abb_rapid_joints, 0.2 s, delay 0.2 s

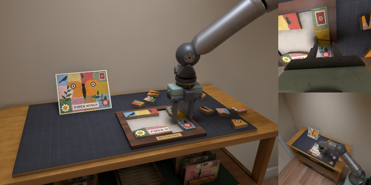R joints -1 36 -17 96 13 49 73, 574 -103 43, -1 0 -100, -100 6 1, 48. Torso joints 470. Base. Camera 942 545 449, -28 -87 -40, -95 30 1
MoveAbsJ [-1.1,36.5,-16.6,96.3,12.8,49.4,72.6], vmax, fine, tool0;
g_MoveTo 47.6;
Set_torso [470.3];
Set_base [0.0,0.0,0.0];

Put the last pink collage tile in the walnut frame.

MoveAbsJ [1.6,29.9,-13.8,103.1,9.1,48.7,58.2], vmax, fine, tool0;
g_MoveTo 58.6;
